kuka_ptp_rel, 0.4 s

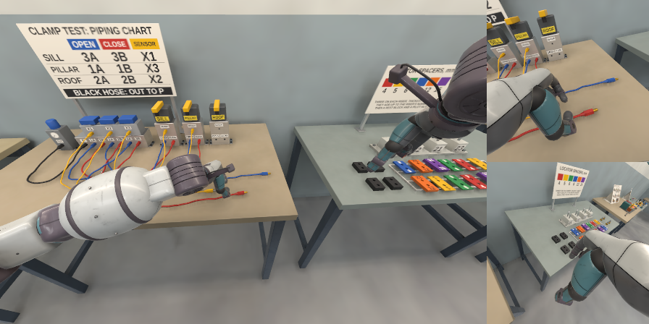R joints 126 83 -81 139 69 -104 114, 540 -393 257, 14 17 -98, 50 -86 -7, 60, tips 22 3 153, 21 113 154, 9 54 92. L joints 84 44 -68 126 32 -79 91, 661 28 46, 7 -35 -93, -99 -16 -1, 13, tips 24 -34 133, 26 -82 135, 8 -54 92. Torso joints 420. Base. Head -4 40. Camera 227 -6 532, 76 -5 -64, -7 -100 0

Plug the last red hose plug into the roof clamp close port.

R: PTP_REL {A1 0.02, A2 0.00, A3 0.02, A4 0.05, A5 0.02, A6 -0.04, A7 0.04}
R: GRIP(60.7)
L: PTP_REL {A1 -0.30, A2 -1.61, A3 -0.88, A4 -0.61, A5 -1.79, A6 -0.19, A7 -0.69}
L: GRIP(13.0)
